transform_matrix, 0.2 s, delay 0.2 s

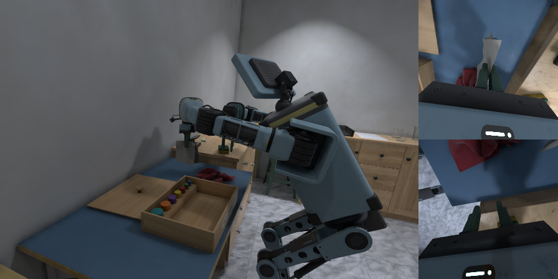R 412 -115 124, 0 -1 -100, 100 3 0, 36. L 611 -7 144, 1 0 -100, 3 -100 0, 5. Base. Camera 141 978 462, 32 -91 -25, -94 -34 5
right matrix: -0.035 0.999 0.001 0.412 0.999 0.035 -0.006 -0.115 -0.006 0.001 -1.000 0.124; gripper: 0.036
left matrix: 0.999 0.034 0.010 0.611 0.034 -0.999 -0.003 -0.007 0.010 0.004 -1.000 0.144; gripper: 0.005
base: 0.000 0.000 0.000

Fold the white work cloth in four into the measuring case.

left matrix: 0.999 0.035 0.010 0.611 0.035 -0.999 -0.003 -0.007 0.010 0.004 -1.000 0.144; gripper: 0.007
